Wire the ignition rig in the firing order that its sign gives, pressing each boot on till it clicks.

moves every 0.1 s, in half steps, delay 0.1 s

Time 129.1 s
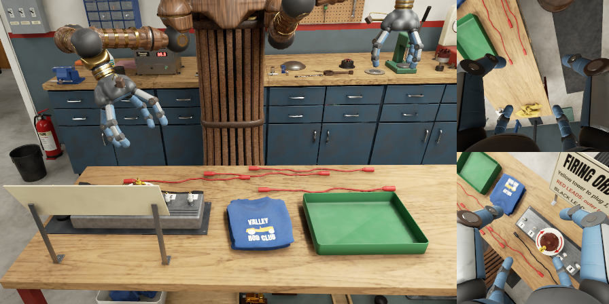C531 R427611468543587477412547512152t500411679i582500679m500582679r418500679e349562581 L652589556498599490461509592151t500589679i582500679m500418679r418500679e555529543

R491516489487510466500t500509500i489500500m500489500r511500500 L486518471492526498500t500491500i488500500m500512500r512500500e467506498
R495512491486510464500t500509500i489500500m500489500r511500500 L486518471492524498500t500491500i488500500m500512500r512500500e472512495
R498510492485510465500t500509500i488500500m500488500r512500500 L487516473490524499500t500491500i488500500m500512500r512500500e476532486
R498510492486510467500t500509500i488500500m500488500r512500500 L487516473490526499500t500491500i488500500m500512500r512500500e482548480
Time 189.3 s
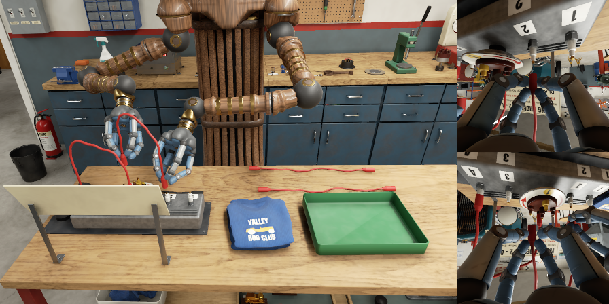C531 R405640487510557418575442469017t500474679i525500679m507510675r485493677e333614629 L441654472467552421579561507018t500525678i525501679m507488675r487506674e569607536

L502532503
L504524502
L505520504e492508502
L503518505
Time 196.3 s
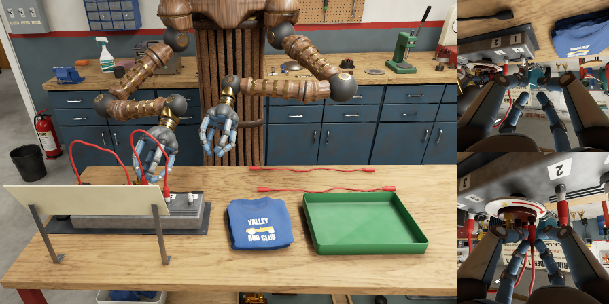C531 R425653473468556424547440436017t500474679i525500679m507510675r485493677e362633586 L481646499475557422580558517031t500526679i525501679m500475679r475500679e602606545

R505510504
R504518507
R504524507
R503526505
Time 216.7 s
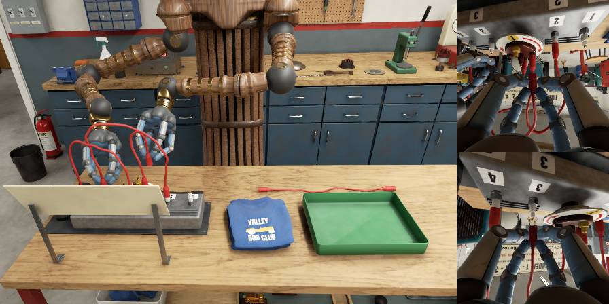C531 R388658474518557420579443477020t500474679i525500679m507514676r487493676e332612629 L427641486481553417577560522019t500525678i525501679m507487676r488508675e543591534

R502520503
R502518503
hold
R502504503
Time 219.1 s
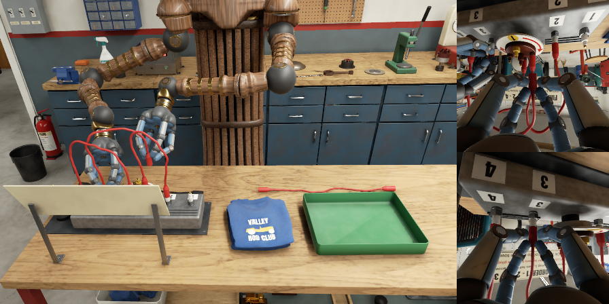C531 R388665475517557420579443477022t500474679i525500679m505516675r484494676e334617631 L427640486481553417577560522019t500525678i525501679m507487676r488508675e543591534

Rm500510500r490501500
Rm498507501r493503501
Rm497502502r497504502
Rm496499503r501504503
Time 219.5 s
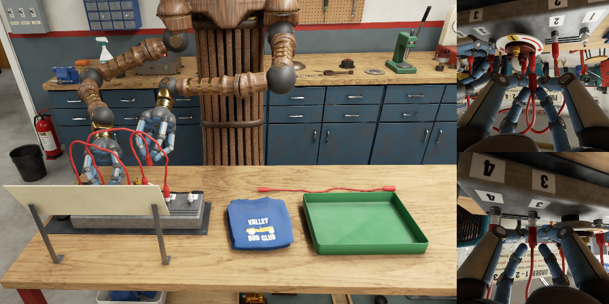C531 R388665475518557420579443477034t500474679i525500679m504527676r473496676e334616630 L427640486482553417577560522019t500525678i525501679m507487676r488508675e544591534

hold
Rm498498501
Rr501501500
hold
hold
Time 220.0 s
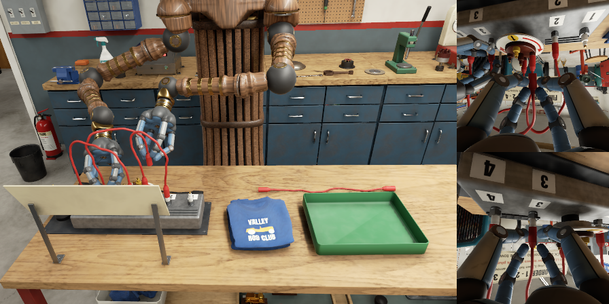C531 R388665475518557420579443477032t500474679i525500679m500525678r475500679e334616630 L427640486482553417577560522019t500525678i525501679m507487676r488508675e543591534

R498496517
R496492533
R491486549 L502500503
R488482560 L500500504
R475478565 L490500503500494500500
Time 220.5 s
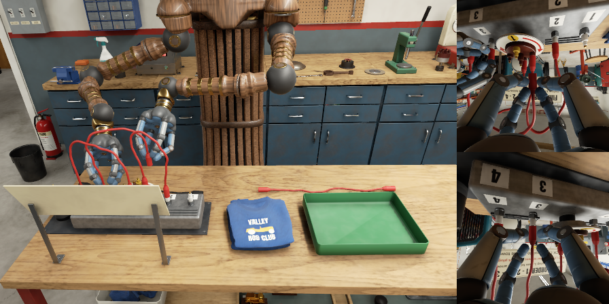C531 R387663480518557419579443477032t500474679i525500679m500525678r475500679e332615637 L427641486481553417577560522019t500525678i525501679m507487676r488508675e543591534

R463474565 L475502501500484500500
R444470555 L456504500500476500500e407510519
R431470544502500499500 L445504501500470500500e387508528
R424468537 L438502501500466500500e369512541
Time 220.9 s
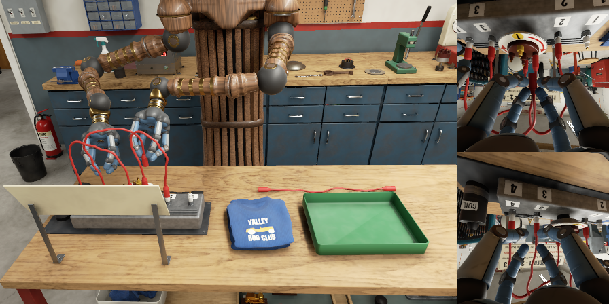C531 R379657494518556419579443477032t500474679i525500679m500525678r475500679e329607652 L422641485490554416574560530019t500525678i525501679m507487676r488508675e532592536

R425468534502502499500 L436504500500464500500e361514555
R436472530 L442504499498466501500e365508561
R451478523 L450504497498470501500e379508567
R460482518 L463504487500474500500
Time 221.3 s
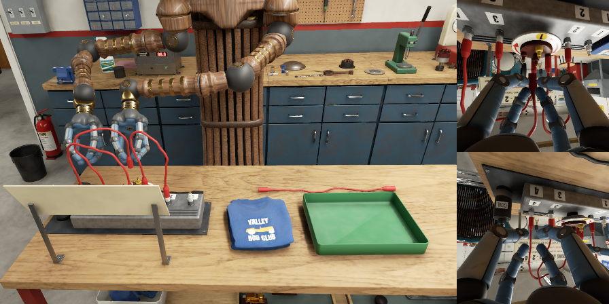C531 R363651501517557420578442476032t500474679i525500679m500525678r475500679e327589661 L409642484512554417564560548019t500525678i525501679m507487676r488508675e505592546

R464484518501500497500 L481512472500482500500
R470486515 L497516463498490501500
R481490511500500500500 L510514465498496501500
R491496508e496486465 L513510474
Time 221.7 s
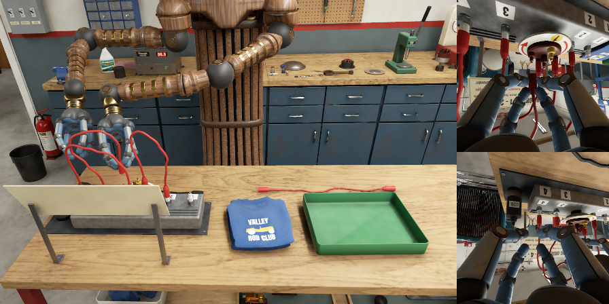C531 R354647504518557420577441476032t500474679i525500679m500525678r475500679e326576664 L403644478525554419556560557019t500525678i525501679m507487676r488508675e489593557

R497498506e496492461 L510506485
L506502494
L504500500
hold
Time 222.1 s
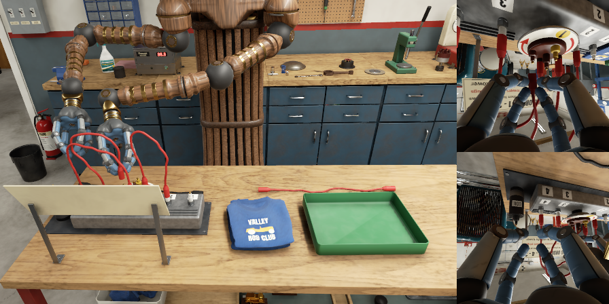C531 R353646505518557420577442476032t500474679i525500679m500525678r475500679e327573664 L405645474525553419556560557019t500525678i525500679m507487676r488508675e489594557

hold
hold
L505514504502502496500
L504530502502506492500
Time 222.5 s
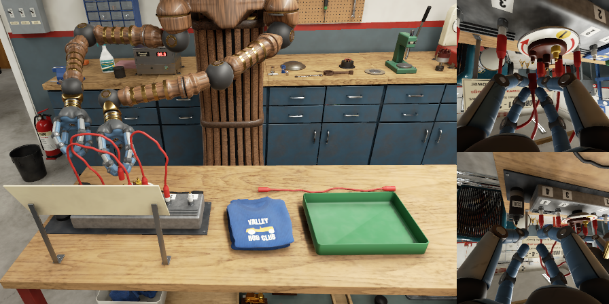C531 R353646505518557420577442476032t500474679i525500679m500525678r475500679e327573664 L405646473525553419556560557019t500525678i525500679m507487676r488508675e489594557

L502532503
L503522505501502497500
L504516507
L504516507
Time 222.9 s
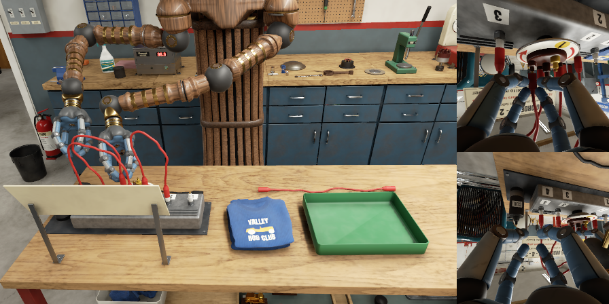C531 R353646505518557420577442476032t500474679i525500679m500525678r475500679e327573664 L405652473525553419560557556019t500525678i525501679m507487676r488508675e488597558

L504510507
L505504504
hold
hold
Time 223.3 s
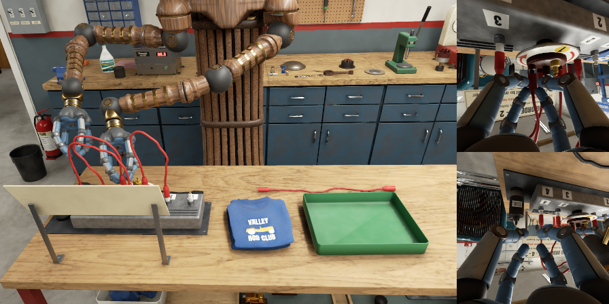C531 R353646505518557420577442476032t500474679i525500679m500525678r475500679e327573664 L405654473525553419560557556019t500525678i525501679m507487676r488508675e488598559

hold
L504510507
L503518510
L503524510
L502528508
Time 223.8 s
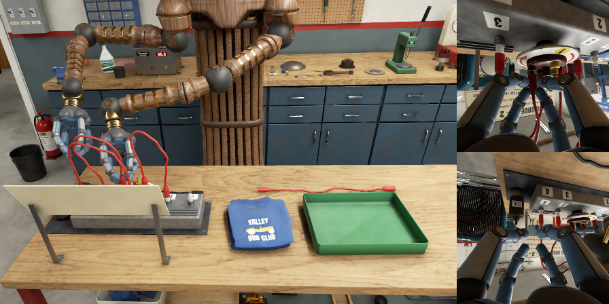C531 R353646505518557420577442476032t500474679i525500679m500525678r475500679e327573664 L404655474525553419560557556020t500525678i525501679m506486676r487508676e488599559

L502530508503500501500
L504534507
hold
hold
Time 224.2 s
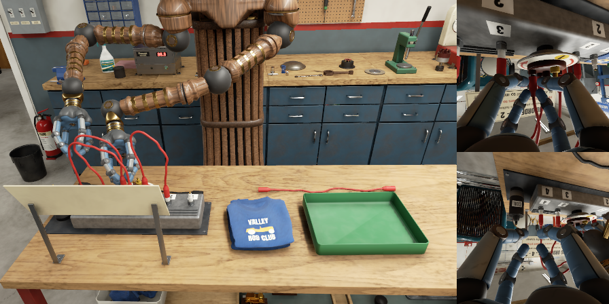C531 R353646506518557420577442476032t500474679i525500679m500525678r475500679e327573664 L404657475525552419560558556024t500525678i525501679m501482678r483504678e487600561

L508504498
L508492498
L508492498
hold
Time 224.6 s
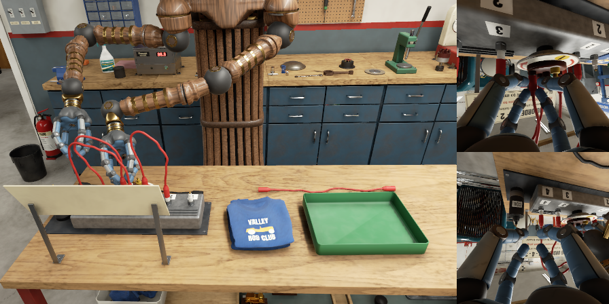C531 R353647505518557420577442476032t500474679i525500679m500525678r475500679e327573664 L404657475525553419560557556022t500526679i525500679m504485677r485506677e487600560

hold
hold
Lm499495499r494499499
Lm500490500r490500500
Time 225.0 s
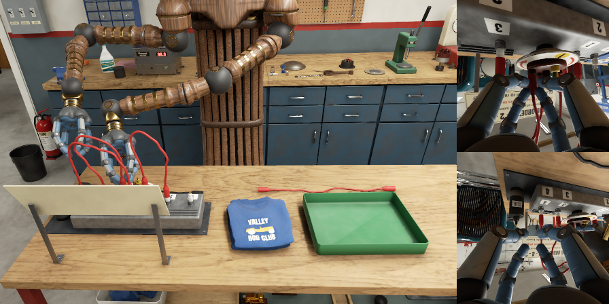C531 R353646505518557420577442476032t500474679i525500679m500525678r475500679e327573664 L404656474525553419560557556020t500526678i525500679m506486677r487507676e488600560

Lm499490500r490500500
Lm499490500r490500500
Lm497493501r492497501
Lm496498502r496495502
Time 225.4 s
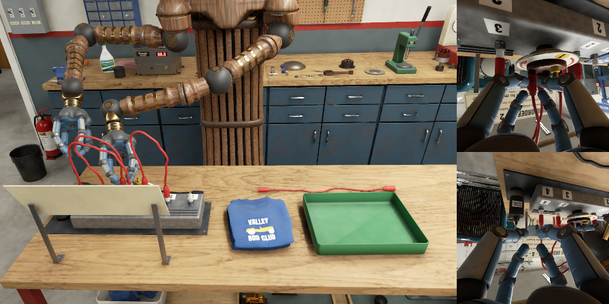C531 R353646505518557420577442476032t500474679i525500679m500525678r475500679e327573664 L404657474525554419560557557030t500526678i525500679m505476676r477507675e488600559

Lm496501502r500495503
hold
Lm499502501r502498501
Lm499501501
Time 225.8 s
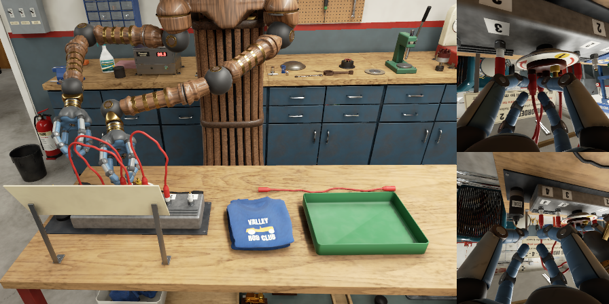C531 R353646505518557420577442476032t500474679i525500679m500525678r475500679e327573664 L404656474525554419560557557032t500526679i525500679m501474678r474501678e488600559

hold
hold
L499492522e474496519
L492486542e478492517
R502498503502498503500 L491480561503504498500
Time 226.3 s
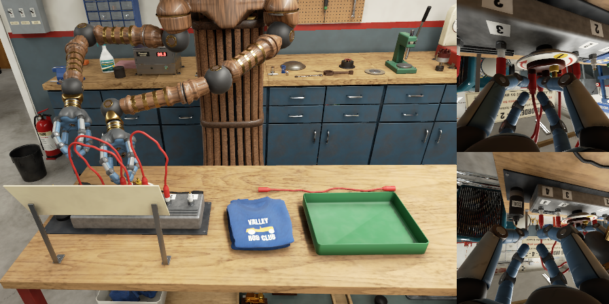C531 R353646505518557420577442476032t500474679i525500679m500525678r475500679e327573664 L404655477525554419560557556032t500526679i525500679m500475679r475500678e488599559

R503498505507494508500 L499480570508508493500
R504498507511490512500 L517482557515514489500
R504498507514488517500 L535488540519520485500
R506496506517486518500 L544492525521522481500
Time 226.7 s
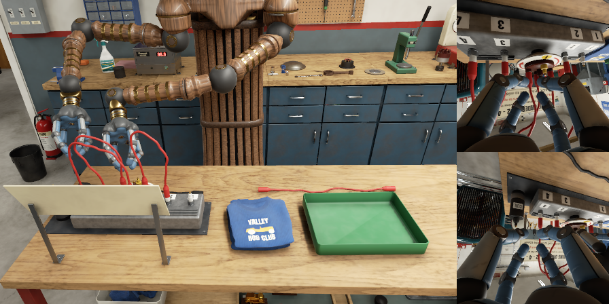C531 R352646506518563425582448477032t500474679i525500679m500525678r475500679e327567662 L405651489521558421568549554032t500526679i525500679m500475679r475500678e493597555

R505498509517484518500 L545496518523522480500e546488471
R503500510517484518500 L545498514524522482500
R501500509517486518500 L544500512522524483500
R502500508515486519500e504476426 L544502509522524483500
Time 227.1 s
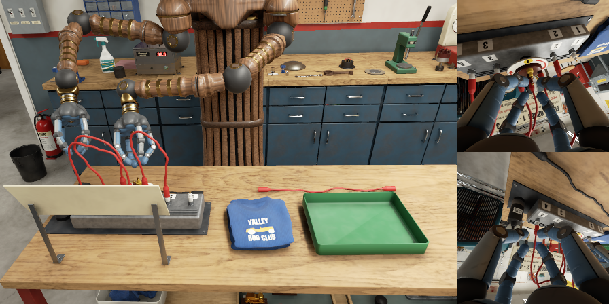C531 R353647508517575436591463481032t500474679i525500679m500525678r475500679e327557655 L414651493517567428583530547032t500526679i525500679m500475679r475500678e505594546

R504500507515486519500 L543502507522522483500
R502502508518484520500 L542502506522522483500
R502504508518484520500 L541504507524522482500
R504504507517486518500 L539506508523522480500
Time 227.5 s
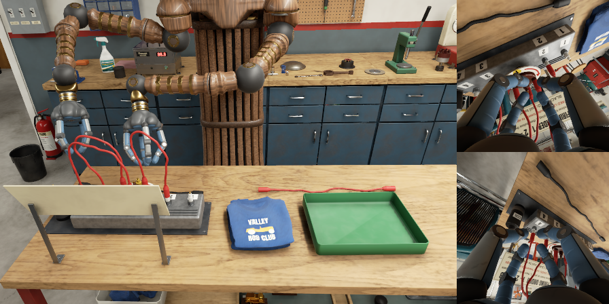C531 R353648509512584448597478488032t500474679i525500679m500525678r475500679e329549648 L423652494514576437593512534032t500526679i525500679m500475679r475500678e517592541

R502506508517486518500 L537506509521524481500
R503508510515486519500 L537508509522524483500e523496492
R505510509515486519500 L537510509522522483500e519494494
R505510509517486518500e508508422 L536510507522522483500
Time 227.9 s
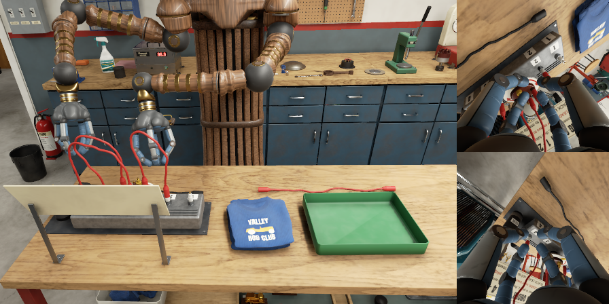C531 R353649511506591459600493497032t500474679i525500679m500525678r475500679e331543640 L431654495515584447598493517032t500526679i525500679m500475679r475500678e524590538

R504512507518484520500e503526425 L532510507522522483500
R504514507518486520500e506524423 L532512507522522483500
R504516507517486518500 L530514508522524483500
R505518509515486519500e510524421 L530516508521524484500
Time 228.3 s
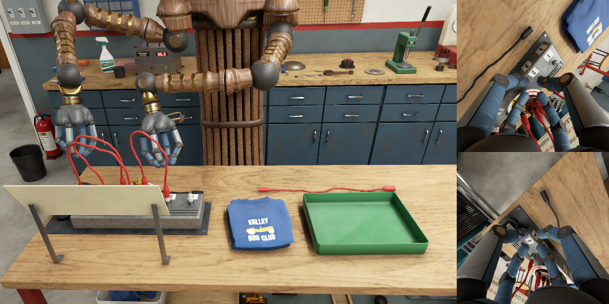C531 R353653513497596473599506508032t500474679i525500679m500525678r475500679e332542631 L438656497518589458598479497032t500526679i525500679m500475679r475500678e529588536

R505518509515486519500e506538425 L528516509521522484500
R505522509517484518500e510536421 L527520510522522483500
R504524507517484518500 L524520509522524483500
R504526507516486521500 L523522508521524481500
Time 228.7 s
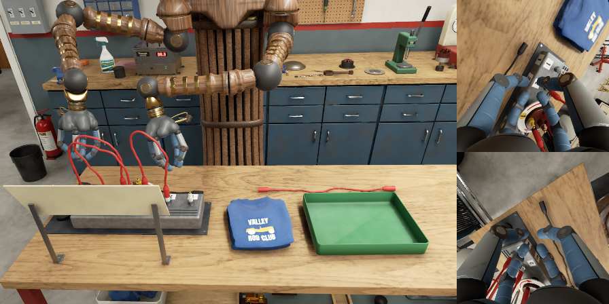C531 R353657514487598484596517522032t500474679i525500679m500525678r475500679e333544622 L444660498524592469592468476032t500526679i525500679m500475679r475500678e531588536

R507526508516486521500 L523524508521522481500
R508528509515486519500 L522526510521522484500
R506530510517486518500 L521526509521522484500
R505534509517486518500 L518528511521524484500
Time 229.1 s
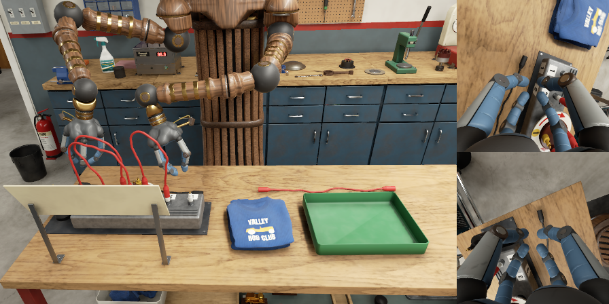C531 R354664516474596494590526535032t500474679i525500679m500525678r475500679e337543611 L448666499532592479581462455032t500526679i525500679m500475679r475500678e530590536

R505536509515484519500e523548420 L515532510522524483500
R505538509516484521500e517568426 L513534511521524481500
R505540509515486519500e522564425 L512534509520522482500
R505538509514488517500 L509534511517520486500
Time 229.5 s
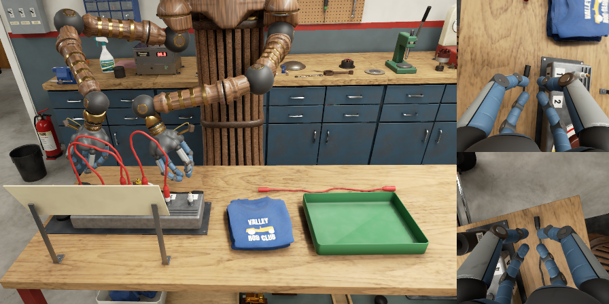C531 R354672517461592502581533548032t500474679i525500679m500525678r475500679e340549600 L452673501542590487565460435032t500526679i525500679m500475679r475500678e525592538

R507534508513488515500 L508530509515518487500
R507528508511490512500 L507524508513516490500
R504522507508494509500 L504518507509512492500
R503514505504496507500 L502514508506508494500
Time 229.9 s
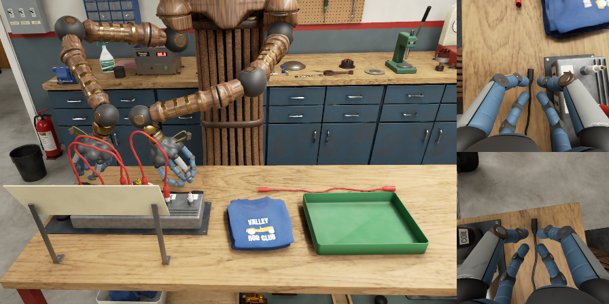C531 R354679519452587508573535558032t500474679i525500679m500525678r475500679e344554591 L453679502548587491552463423032t500526679i525500679m500475679r475500678e519595540

R504508502502496503500 L501510509504504495500
R502504503501498502500
R502502503
hold
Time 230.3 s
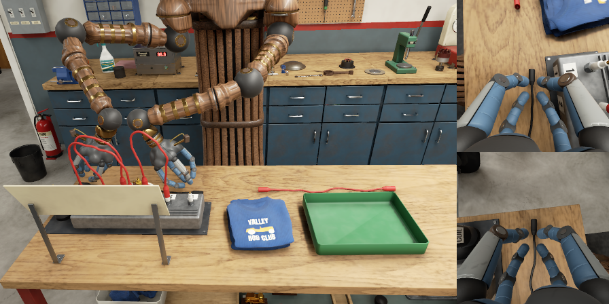C531 R354680519449586508571536560032t500474679i525500679m500525678r475500679e345555588 L453680503551586492549464421032t500526679i525500679m500475679r475500678e516597542

hold
R496506505501500502500 L509508504499500498500
R490514506501502506500 L516516504500502496500e476510511
R483522507502502511500 L524524505499502491500
R481528506502500511500 L527528503498500492500
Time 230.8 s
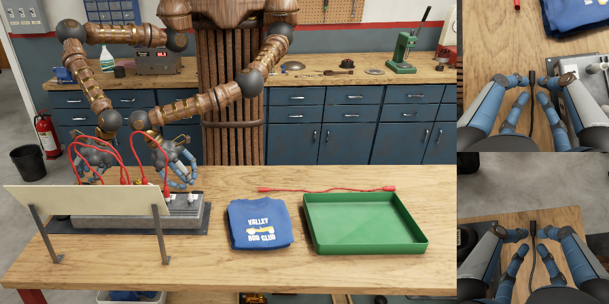C531 R353682520448585509571537560032t500474679i525500679m500525678r475500679e345557587 L455682503552585491547463420032t500526679i525500679m500475679r475500678e516597542

R483530507501500509500e511556471 L525532504498500492500
R488528507500500507500e502568483 L521532504
R492526507e503562485 L515530505
R496524505 L509526504499500498500
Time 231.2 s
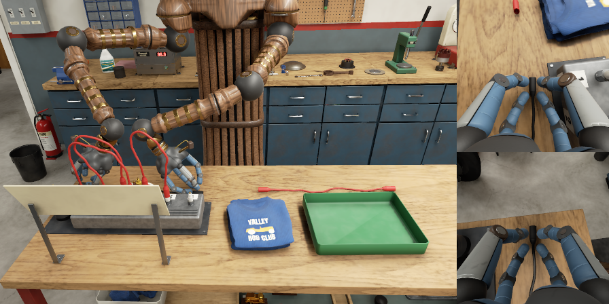C531 R349688521442581510568541560032t500474679i525500679m500525678r475500679e345564586 L460688502557582490545459421032t500526679i525500679m500475679r475500678e516600542

R499512503
L503504505
hold
hold
